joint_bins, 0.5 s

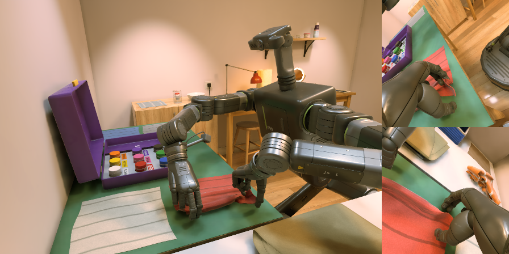R joints 107 -13 -94 43 118 -58 -41, 570 220 23, 0 1 -100, 0 100 1, 46, tips 15 16 124, 24 77 125, 6 77 125, -10 40 66, -22 40 60. L joints 104 78 -88 123 119 -66 -52, 384 238 24, 0 -2 -100, 0 100 -2, 46, tips 15 -16 124, 24 -77 126, 6 -77 125, -10 -41 66, -22 -39 60. Torso joints 130. Base. Camera 719 739 440, -28 -91 -31, -95 31 -4

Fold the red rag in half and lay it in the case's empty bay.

128 129 128 130 128 128 129 122 128 128 128 128 128 128 128 128 128 128 128 128 128 128 128 128 128 128 128 128 128 128 123 128 128 128 128 128 128 128 128 128 128 128 128 128 128 128 128 128 128 128
